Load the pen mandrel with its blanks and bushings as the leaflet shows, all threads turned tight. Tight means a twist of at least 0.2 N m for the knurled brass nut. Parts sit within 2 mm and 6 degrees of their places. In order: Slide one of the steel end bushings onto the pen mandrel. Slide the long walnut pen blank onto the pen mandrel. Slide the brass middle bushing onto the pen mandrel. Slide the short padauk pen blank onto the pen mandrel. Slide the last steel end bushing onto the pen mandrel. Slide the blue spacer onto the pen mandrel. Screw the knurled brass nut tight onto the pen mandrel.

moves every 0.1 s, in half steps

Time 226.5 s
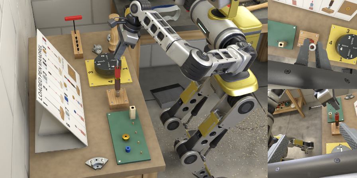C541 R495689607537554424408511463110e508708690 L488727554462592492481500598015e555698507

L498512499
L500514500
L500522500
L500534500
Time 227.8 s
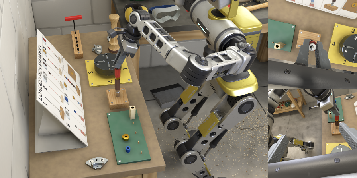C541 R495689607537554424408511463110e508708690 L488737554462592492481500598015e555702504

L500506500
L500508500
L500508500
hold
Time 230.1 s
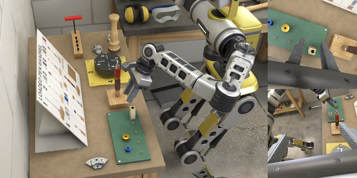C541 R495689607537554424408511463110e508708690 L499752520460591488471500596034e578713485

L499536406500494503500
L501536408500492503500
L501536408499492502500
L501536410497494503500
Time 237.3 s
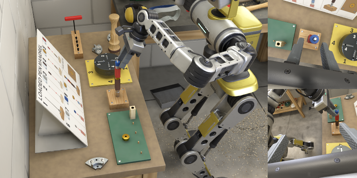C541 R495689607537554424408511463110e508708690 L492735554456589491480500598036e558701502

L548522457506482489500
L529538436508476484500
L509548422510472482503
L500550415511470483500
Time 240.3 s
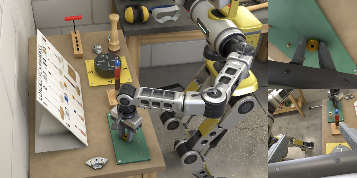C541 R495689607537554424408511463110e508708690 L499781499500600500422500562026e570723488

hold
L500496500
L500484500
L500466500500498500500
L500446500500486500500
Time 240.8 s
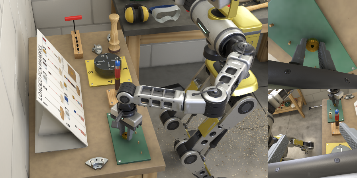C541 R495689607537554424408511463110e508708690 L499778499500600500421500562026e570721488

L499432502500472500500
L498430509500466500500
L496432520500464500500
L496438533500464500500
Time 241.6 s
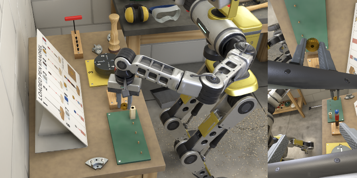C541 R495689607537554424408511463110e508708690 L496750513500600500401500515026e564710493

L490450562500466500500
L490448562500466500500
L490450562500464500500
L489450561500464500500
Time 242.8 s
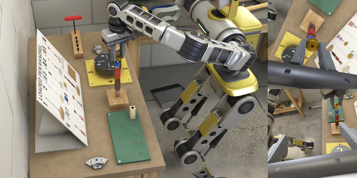C541 R495689607537554424408511463110e508708690 L489727553500600500415500447026e551688519

hold
L500502500
hold
L500500500500498500500
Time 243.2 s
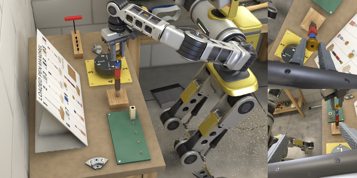C541 R495689607537554424408511463110e508708690 L489727554500600500415500447026e551688519

hold
L500502500
L500506500
L501508498
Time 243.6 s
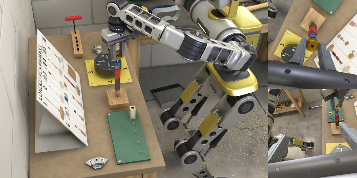C541 R495689607537554424408511463110e508708690 L489728554500600500416500446026e551688519

L501508498
L500508500
L499508502
L500506500500524500500
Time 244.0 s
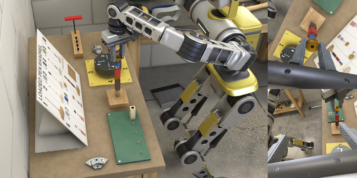C541 R495689607537554424408511463110e508708690 L489730554500600500416500446026e551689518

L500502500500566500500
L500502500500594500500
L500502500500602500500
L500502500500604500500
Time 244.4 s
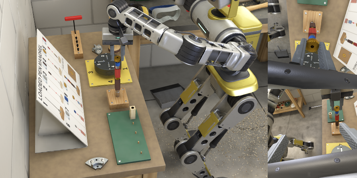C541 R495689607537554424408511463110e508708690 L489730554500600500400500505026e550691518

L502502501500604500500
L502502501500604500500
L502502501500604500500
L502502501500602500500
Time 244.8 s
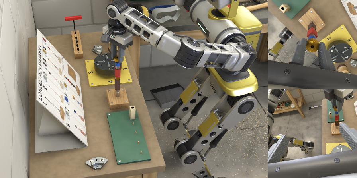C541 R494689607537554424408511463110e508708690 L489730554500600500433500575026e549694517

L502502501500602500500
L503502500500604500500
L503502500500604500500e501500498
L503502500500604500500e502490501
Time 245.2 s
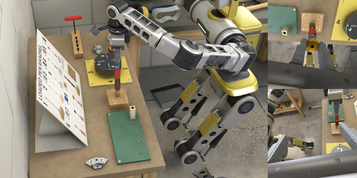C541 R494689607537554424408511463110e508708690 L489730554500600500505500600026e548695517

L503502500500604500500
L503502500498604499500
L501502498498602499500
L501502498500602500500e503492500
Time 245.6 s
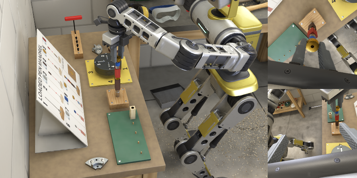C541 R495689607537554424408511463110e508708690 L489730554500600500574500567026e548696517

L501502498500604500500
L501502498500604500500
L501502498498602499500
L501502498498602499500e502498501
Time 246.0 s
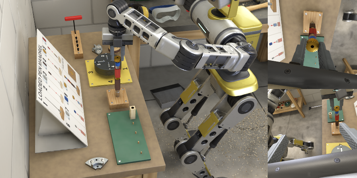C541 R495689607537554424408511463110e508708690 L489730554500600501600500504026e548696517

L501502498500604500500e506488499
L501502498500604500500
L501502498500604500500
L500502500500604500500
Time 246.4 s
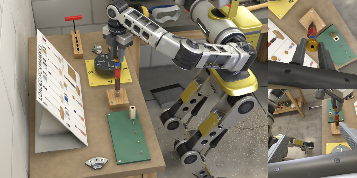C541 R495689607537554424408511463110e508708690 L489730554500600500566500425026e548695517

L500502500500602500500e504492501
L500502500500602500500
L500502500500604500500
L500500500500580500500
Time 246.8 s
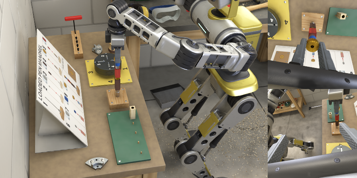C541 R495689607537554424408511463110e508708690 L489730554500600500494500400026e548695517

L500496500500538500500
L500494500
hold
hold
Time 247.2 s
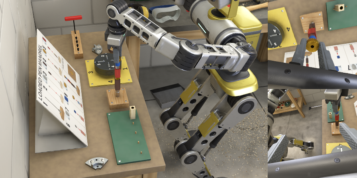C541 R495689607537554424408511463110e508708690 L489730554500600500478500403025e548696517

L500494500499500502512
hold
hold
hold
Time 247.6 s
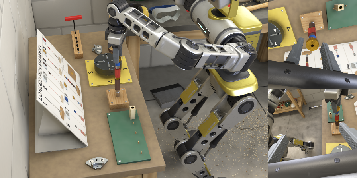C541 R495689607537554424408511463110e508708690 L489729554500600500478500403037e548695517

L500504500501476498500
L500502500501434498500
L500502500500406500500e506490499
L500502500500398500500
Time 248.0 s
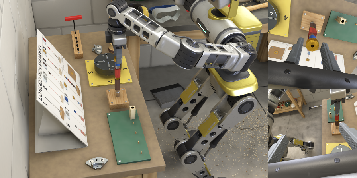C541 R495689607537554424408511463110e508708690 L489730554500600500520500402037e548694517

L500500500500396500500
L498500499500396500500
L500502500500396500500e506486502
L500502500500396500500
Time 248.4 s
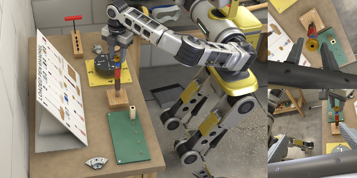C541 R495689607537554424408511463110e508708690 L489730554500600500589500454037e549692518

L500500500500396500500
L499502502500396500500
L498502499500396500500
L500500500500396500500
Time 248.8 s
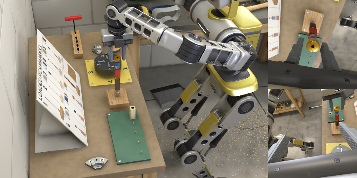C541 R495689607537554424408511463110e508708690 L489730554500600500595500531037e550690518

L500500500500396500500e509482505
L500500500500396500500
L500498500499396502500
L500500500499396502500
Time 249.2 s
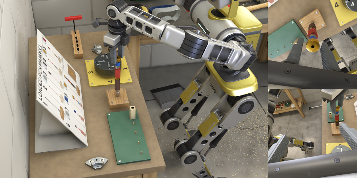C541 R495689607537554424408511463110e508708690 L489730554500600500545500589037e551687519

L500500500500396500500
L500500500501396498500
L500498500500396500500
L500500500500396500500e508480509
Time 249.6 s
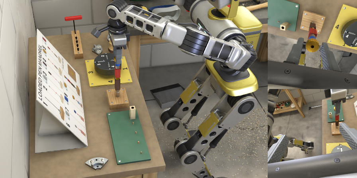C541 R495689607537554424408511463110e508708690 L489730554500600500468500595037e552684521

L500500500500396500500
L500500500500396500500
L500500500500396500500
L500500500500396500500
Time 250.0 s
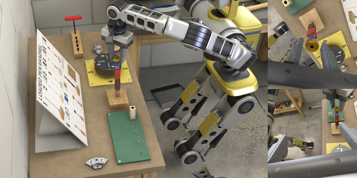C541 R495689607537554424408511463110e508708690 L489730554500600500410500543037e554680523

L500500500500396500500
L500500500500396500500e510480516
L500500500500396500500
L500498500500396500500
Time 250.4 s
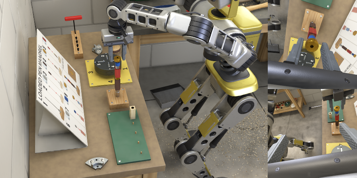C541 R495689607537554424408511463110e508708690 L489730554500600500406500466037e555676526

L500500500500420500500
L500500500500462500500
L500500500
hold
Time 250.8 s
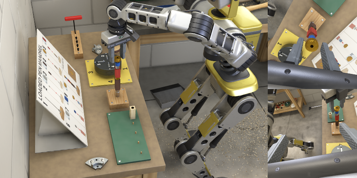C541 R495689607537554424408511463110e508708690 L489730554500600500419500442037e556675528

L500500500500502500462
hold
hold
hold
L498500499500524500500
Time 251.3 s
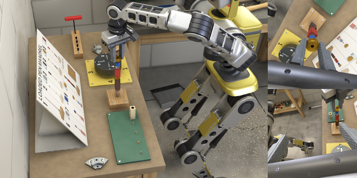C541 R495689607537554424408511463110e508708690 L489730554500600500418500443026e556675528

L498500499500566500500
L498500499500594500500
L498500499500602500500
L498500499500604500500
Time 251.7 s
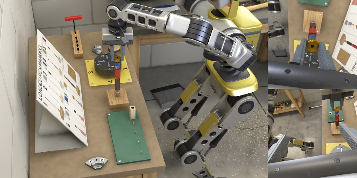C541 R495689607537554424408511463110e508708690 L489730554500600500400500501026e555678525

L498500499500604500500e496512489
L498500499500604500500
L498500499500604500500
L498500499500604500500
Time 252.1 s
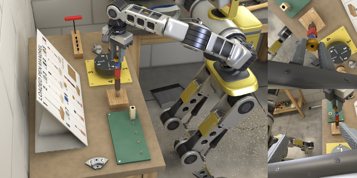C541 R495689607537554424408511463110e508708690 L489730554500600500424500564026e553681522

L498500499500604500500
L498500499500604500500
L498500499500604500500
L498500499500604500500e497510495
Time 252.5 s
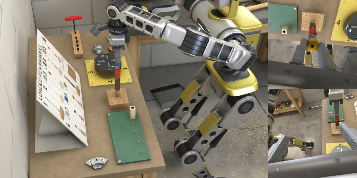C541 R495689607537554424408511463110e508708690 L489730554500600500502500600026e552685520

L498500499502604501500
L498500499502604501500
L498500499500604500500
L498500499500604500500
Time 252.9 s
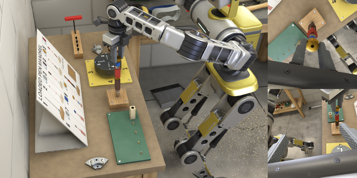C541 R495689607537554424408511463110e508708690 L489730554500600500573500569025e551688519

L498500499500604500500
L498500499500604500500
L498500499500604500500e498508499
L498500499500604500500
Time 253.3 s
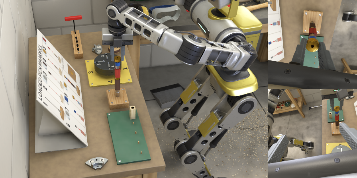C541 R495689607537554424408511463110e508708690 L489730554500600500600500496025e550691518

L498500499500604500500
L498500499500604500500
L498500499500604500500
L498500499500604500500
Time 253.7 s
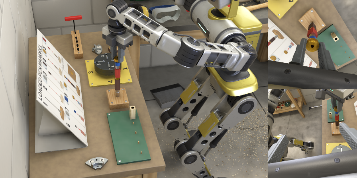C541 R495689607537554424408511463110e508708690 L489730554500600500568500426025e548694518

L498500499500606500500
L498500499500606500500e498504499
L498500499500604500500
L498500499500580500500
